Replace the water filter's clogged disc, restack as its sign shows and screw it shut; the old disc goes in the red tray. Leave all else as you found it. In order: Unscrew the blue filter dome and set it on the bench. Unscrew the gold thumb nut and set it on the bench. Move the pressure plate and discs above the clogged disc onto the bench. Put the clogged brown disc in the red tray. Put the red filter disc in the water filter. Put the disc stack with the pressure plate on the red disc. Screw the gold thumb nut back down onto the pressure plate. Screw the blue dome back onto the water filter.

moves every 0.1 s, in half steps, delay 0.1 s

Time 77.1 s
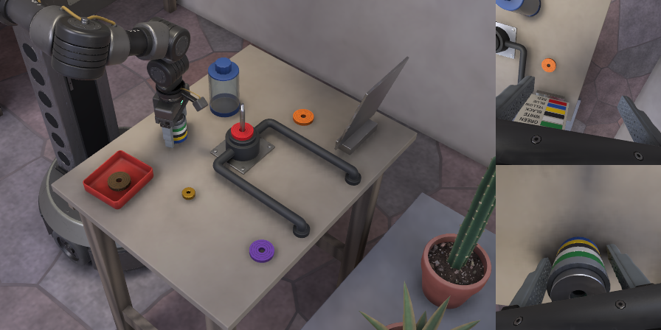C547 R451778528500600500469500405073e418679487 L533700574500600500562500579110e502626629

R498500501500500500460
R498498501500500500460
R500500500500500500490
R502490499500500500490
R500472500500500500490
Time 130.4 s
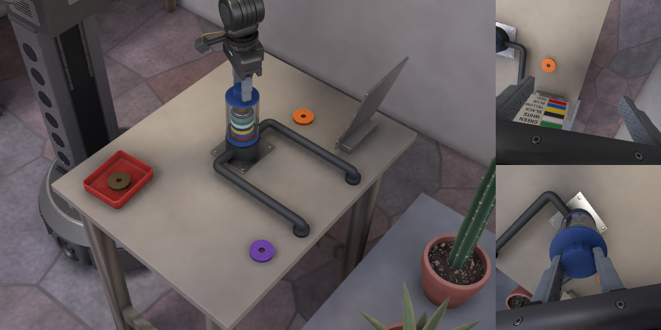C547 R493732515500600500483500599039e431652514 L533701574500600500562500579110e502626630

R497500499500616500500e502506499
R499500498500616500500e501508497
R499500498500612500500e497506495
R499500498500600500500
R499500498502580499500
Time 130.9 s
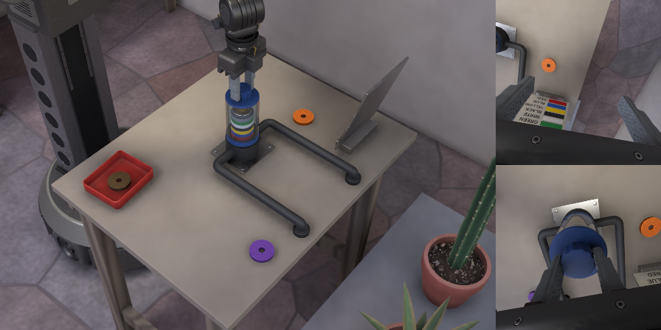C547 R493732515500600500575500566039e432654514 L533701574500600500562500579110e502626630

R499500498500546500500e502522492
hold
hold
hold
R499500498500500500513
hold
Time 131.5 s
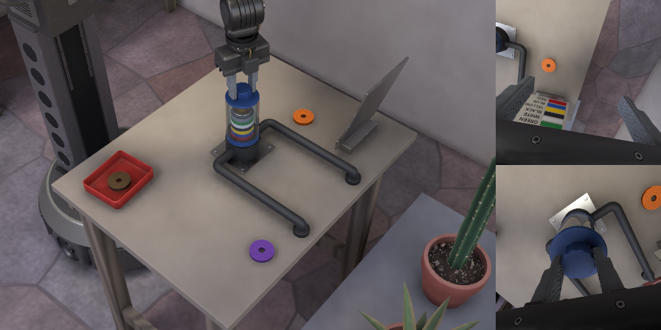C547 R493732515500600500587500549039e433656513 L533700574500600500562500579110e502626630

hold
hold
hold
hold
R501500502500482500500e493488500
R500500500500452500500
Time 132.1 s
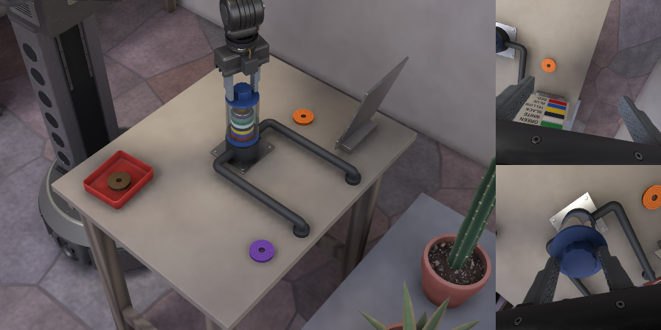C547 R493732515500600500587500550052e432656513 L533701574500600500562500579110e502626630

R497500499500422500500
R498498501500398500500e491474504
R499498498500388500500
R499500498500384500500
R500500500500382500500
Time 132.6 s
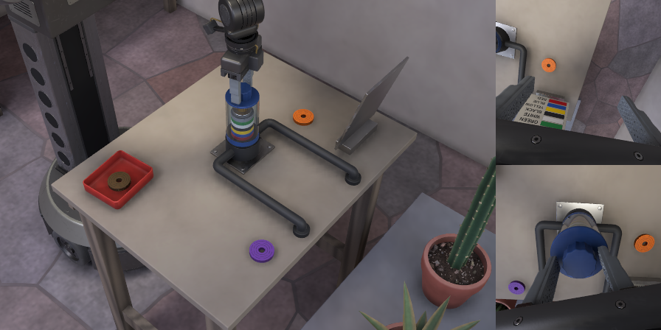C547 R493732514500600500522500598052e431650514 L533700574500600500562500579110e502626630

R500500500500382500500
R498500501500384500500e496488505
R498498501500384500500e497496499
R500498500500384500500e499500498
R500500500500386500500e500500500
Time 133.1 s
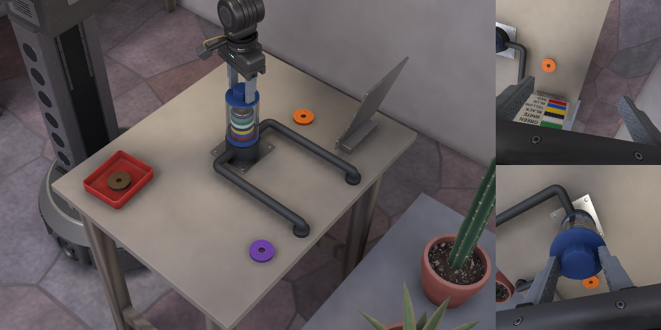C547 R493732514500600500424500565052e430647516 L533700574500600500562500579110e502626630

R500502500500384500500e500502500
R500500500500382500500e500500500
R500500500499384498500e503500501
R500500500499384498500e500498500
R500500500500384500500e498498501
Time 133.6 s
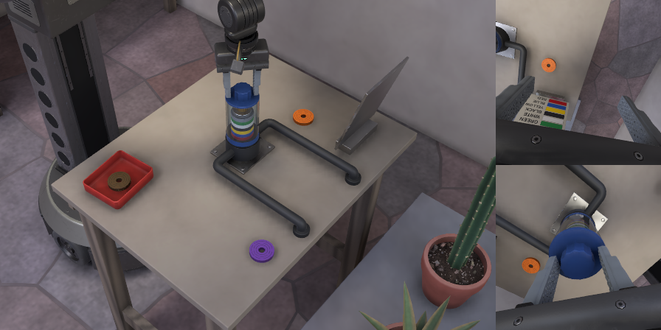C547 R493733514500600500406500465052e430647516 L533701574500600500562500579110e502626630

R500498500500384500500e500500500
R500500500500384500500e500500500
R500500500500384500500e500500500
R498500501500384500500e500500500
R498500501500384500500e499502498
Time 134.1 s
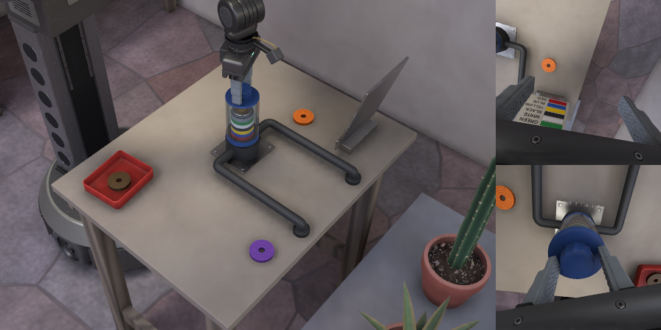C547 R493732514500600500485500401052e430647516 L533700574500600500562500579110e502626630

R500500500500384500500e499502498
R500498500500382500500e501500502
R500500500500384500500e498496501
R499500498499384498500e500496500
R500500500500384500500e498498501
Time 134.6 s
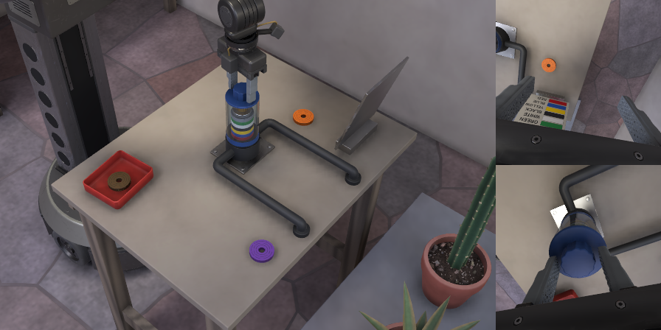C547 R493733514500600500580500440052e430646516 L533700574500600500562500579110e502626630

R500498500500384500500
R500498500500384500500
R498498501500384500500
R498500501500394500500
R500500500500412500500
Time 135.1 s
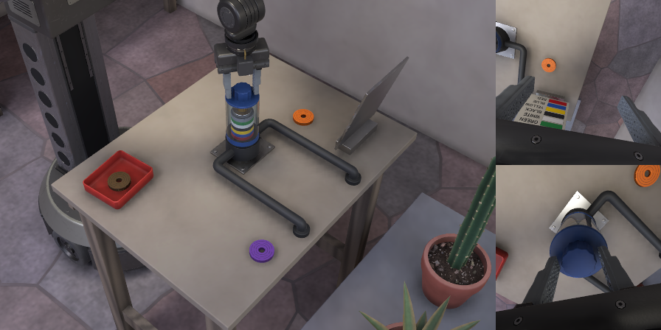C547 R493732514500600500591500541052e429642519 L533700574500600500562500579110e502626630

R500500500500438500500
R500498500500472500500
R498500501500492500500
R500500500
hold
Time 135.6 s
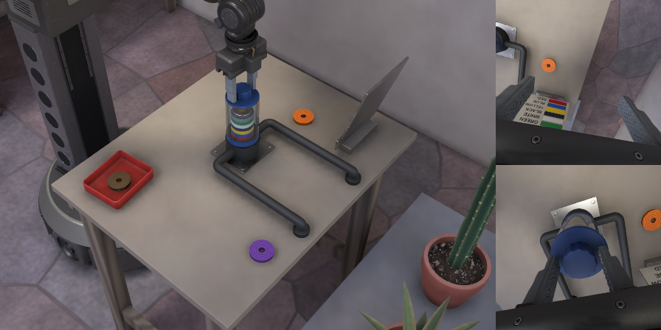C547 R493733515500600500570500571052e429639522 L533700574500600500562500579110e502626630

hold
R500500500500500500460
R500500500500500500460
R498500501500500500460
R497500499500502500460
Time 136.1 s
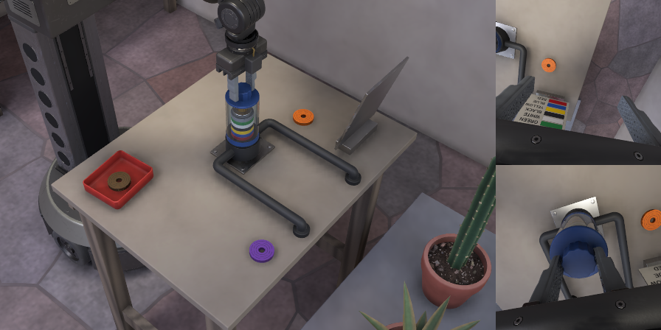C547 R494732515500600500570500571039e429639522 L533701574500600500562500579110e502626630

hold
R497500499500500500500
R497500499500518500500
R497500499500550500500
R497500499500580500500
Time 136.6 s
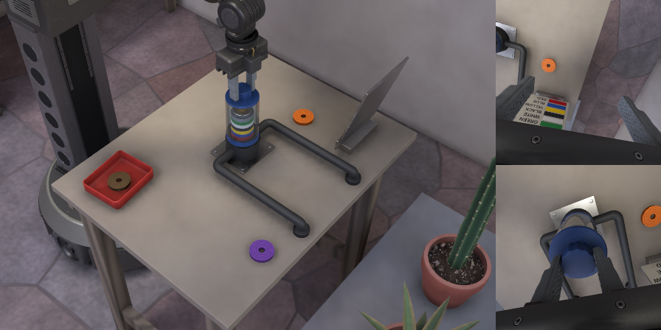C547 R493732515500600500581500559039e429640521 L533701574500600500562500579110e502626630

R499500498500600500500
R499500498500610500500e502532472
R499500498500612500500
R499500498502612499500e504534473
R499500498502612499500
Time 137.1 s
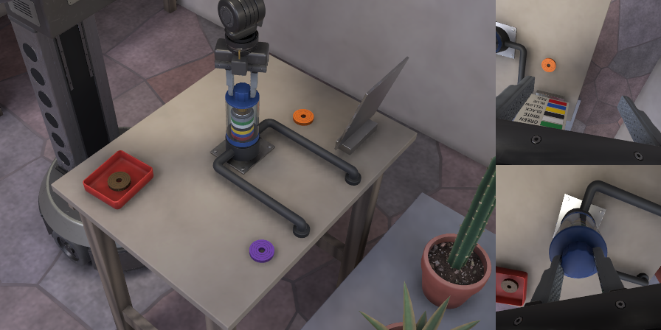C547 R493733515500600500594500465039e430647516 L533701574500600500562500579110e502626630

R499500498502612499500
R499500498502612499500
R499500498502612499500e502512492
R499500498502612499500e499504496
R499500498502612499500e498498497
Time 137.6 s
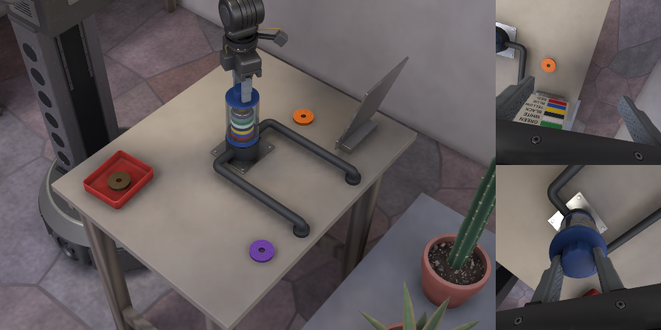C547 R493733515500600500518500402039e431652514 L533701574500600500562500579110e502626630

R499500498500612500500e496498498
R499500498500612500500e498500497
R499500498500612500500e499502498
R498500497500614500500e498500497
R498500497500614500500e496498498
